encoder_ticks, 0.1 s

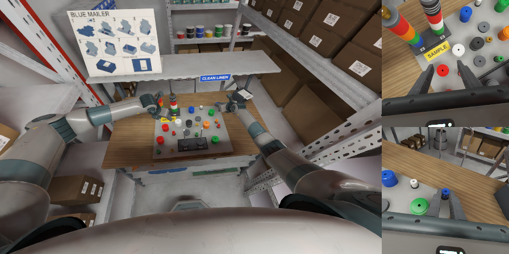R joints 35 23 -28 59 -134 30 -16, 858 -284 75, 78 25 -57, 31 -95 0, 21. L joints 64 33 -86 96 -131 65 48, 689 115 144, 39 -16 -91, -38 -93 0, 66. Torso joints 923. Base. Head -5 54. Camera 131 -7 798, 58 -5 -81, -9 -100 0
2442,2307,1725,2720,525,2395,1868,21,2780,2420,1069,3146,555,2783,2589,66,923,0,0,2048,1991,2662

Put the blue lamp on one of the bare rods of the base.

2377,2332,1746,2920,433,2496,1977,16,2780,2419,1069,3145,555,2783,2589,66,923,0,0,2048,1991,2662
